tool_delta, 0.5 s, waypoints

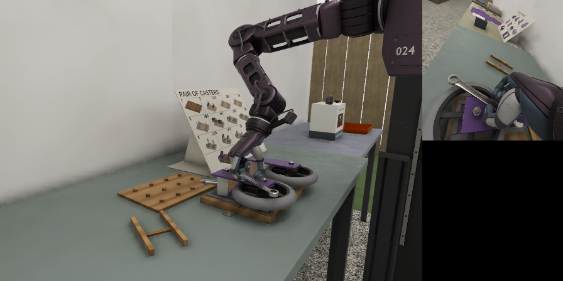R 92 231 643, 16 97 -16, -90 8 -43, 11, tips 14 22 91, 15 56 91, 6 36 61, -8 34 53, -18 33 48. Base. Camera 307, 0 21 98, 100 -1 0

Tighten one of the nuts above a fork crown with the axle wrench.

R506498473500500500501t500500500i500500500m500501501r500500502l500500502 B500500500
